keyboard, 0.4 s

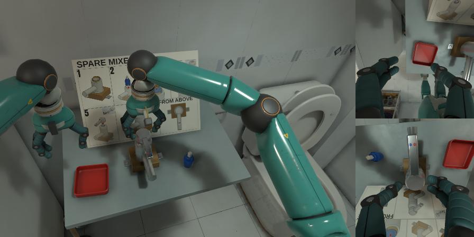R -51 584 491, 0 100 1, -95 0 -31, 51, tips 0 -34 145, 12 34 146, -12 34 146. L -252 572 406, 0 100 0, 95 0 31, 67, tips 0 43 146, 12 -42 147, -12 -42 147. Camera 1583, 7 73 68, 100 -9 0

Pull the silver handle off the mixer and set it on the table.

R> f16 w1 x19 thumb 0 10 -3 index 0 -8 -1 middle 0 -8 -1
